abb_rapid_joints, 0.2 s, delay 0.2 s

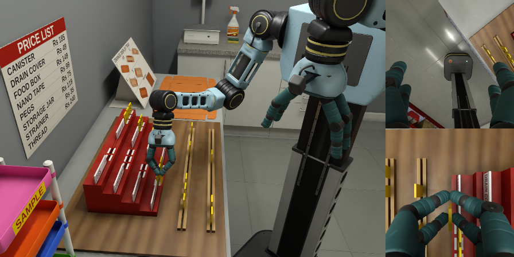R joints 10 15 6 95 31 -90 47, 510 -288 147, 30 26 -92, 64 -76 0, 0, tips 19 -7 130, 19 7 130, -19 9 131, -19 -8 132. L joints 118 25 -104 70 -65 97 -46, 539 134 492, 0 0 -100, 0 -100 0, 112, tips 19 66 131, 19 -66 131, -19 -66 131, -19 66 131. Torso joints 906. Base. Camera 1027 304 774, -64 -57 -51, -68 73 4
T_ROB_R: MoveAbsJ [9.9,15.4,6.4,95.2,31.1,-89.5,47.3], vmax, fine, tool0;
T_ROB_R: g_MoveTo 0.0;
T_ROB_R: Set_thumb [18.6,-6.6,130.0];
T_ROB_R: Set_index [18.6,6.8,129.9];
T_ROB_R: Set_middle [-18.6,9.1,131.3];
T_ROB_R: Set_ring [-18.6,-8.0,131.5];
T_ROB_L: MoveAbsJ [118.4,24.6,-103.7,70.4,-65.4,97.4,-45.8], vmax, fine, tool0;
T_ROB_L: g_MoveTo 111.7;
T_ROB_L: Set_thumb [18.6,66.1,131.0];
T_ROB_L: Set_index [18.6,-66.1,131.0];
T_ROB_L: Set_middle [-18.6,-66.1,131.0];
T_ROB_L: Set_ring [-18.6,66.1,131.0];
Set_torso [906.0];
Set_base [0.0,0.0,0.0];

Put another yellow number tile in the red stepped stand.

T_ROB_R: MoveAbsJ [9.2,24.5,17.2,88.5,40.3,-91.2,35.8], vmax, fine, tool0;
T_ROB_R: g_MoveTo 0.6;
T_ROB_R: Set_thumb [18.6,-4.6,129.9];
T_ROB_R: Set_index [18.6,4.1,128.7];
T_ROB_R: Set_middle [-18.6,2.7,128.6];
T_ROB_R: Set_ring [-18.6,-1.6,128.7];
T_ROB_L: MoveAbsJ [118.4,24.6,-103.7,70.3,-65.5,97.5,-45.8], vmax, fine, tool0;
Set_base [-0.2,0.1,0.0];
